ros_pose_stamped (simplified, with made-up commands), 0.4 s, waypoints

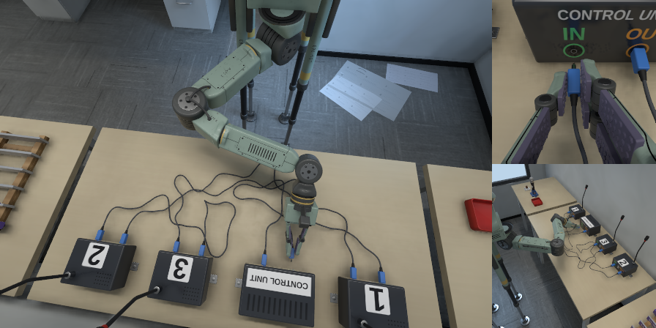R 836 114 801, 80 -1 -60, -1 -100 0, 13. Base. Camera 867 -8 1495, -37 -7 -93, -13 99 -2
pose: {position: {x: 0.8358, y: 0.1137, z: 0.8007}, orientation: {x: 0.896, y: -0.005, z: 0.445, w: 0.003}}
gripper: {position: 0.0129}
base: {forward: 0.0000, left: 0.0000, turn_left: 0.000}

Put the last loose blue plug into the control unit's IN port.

pose: {position: {x: 0.8546, y: 0.1141, z: 0.8002}, orientation: {x: 0.895, y: -0.009, z: 0.445, w: 0.005}}
gripper: {position: 0.0000}
base: {forward: 0.0001, left: 0.0000, turn_left: 0.000}
